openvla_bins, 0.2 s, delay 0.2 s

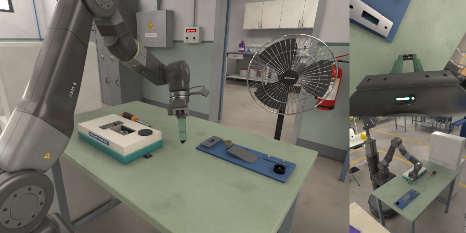R 28 69 746, 8 99 -8, -11 -7 -99, 27. Base. Camera 371, 1 -94 -33

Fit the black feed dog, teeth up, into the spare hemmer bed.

133 130 121 124 134 100 40 128 128 128
